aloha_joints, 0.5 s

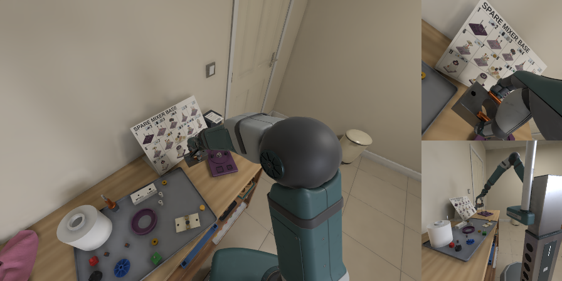R joints -39 23 112 8 -4, 487 363 180, 4 -2 -100, 74 67 1, 50, tips 15 13 125, 24 78 126, 7 79 126. Torso joints 686. Base. Camera 20 190 780, 69 15 -71, 21 -98 0
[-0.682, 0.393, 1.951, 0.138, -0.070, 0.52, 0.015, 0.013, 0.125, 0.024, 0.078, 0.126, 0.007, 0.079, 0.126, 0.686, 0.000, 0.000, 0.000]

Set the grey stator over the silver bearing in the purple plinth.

[-0.606, 0.414, 1.886, 0.182, -0.067, 0.37, 0.017, 0.040, 0.120, 0.023, 0.064, 0.123, 0.006, 0.065, 0.122, 0.687, 0.000, 0.000, 0.000]
